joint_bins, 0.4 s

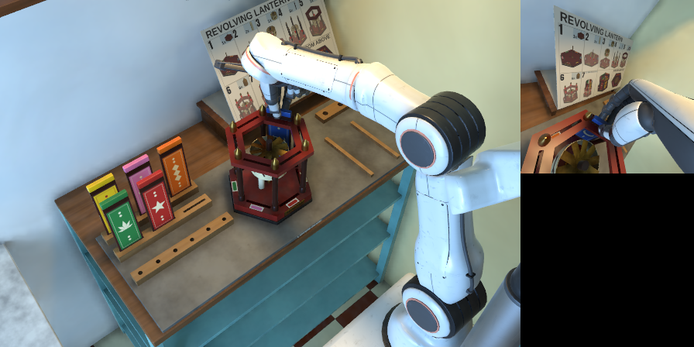R joints 1 11 97 -57 66 58, 658 -117 242, 0 -2 -100, 51 -86 2, 6, tips 21 51 176, 33 79 178, 8 79 178, -14 59 82, -29 55 76. Torso joints 483. Base. Camera -92 539 1129, 52 -41 -75, -64 -77 -2

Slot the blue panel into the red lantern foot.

128 129 131 128 124 132 0 128 128 128 128 128 128 128 128 128 128 128 128 128 128 128 128 128 128 128
